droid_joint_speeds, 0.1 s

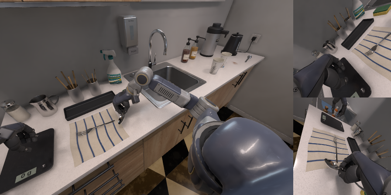R joints 53 69 -67 100 81 -80 -14, 487 -159 74, -1 0 -100, 58 81 -1, 0, tips 16 43 122, 21 53 125, 4 48 124, -12 48 121, -27 49 109. L joints 57 79 -69 107 66 -80 29, 507 208 109, 0 0 -100, -96 26 0, 22, tips 15 -28 125, 21 -65 125, 4 -65 125, -12 -66 122, -28 -68 109. Torso joints 553. Base. Camera 103 -47 512, 62 -42 -66, -56 -83 0

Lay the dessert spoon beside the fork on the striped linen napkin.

[-0.62, 0.12, -0.19, 0.23, -1.08, 0.03, 1.97, 1.00, 0.000, 0.000, 0.000, 0.000, 0.000, 0.000, 0.000, 0.000, 0.000, 0.000, 0.000, 0.000, 0.000, 0.000, 0.000, 0.00, 0.00, 0.00, 0.00, 0.00, 0.00, 0.00, 0.77, 0.000, 0.000, 0.000, 0.000, 0.000, 0.000, 0.000, 0.000, 0.000, 0.000, 0.000, 0.000, 0.000, 0.000, 0.000, 0.000, 0.000, 0.000, 0.00]
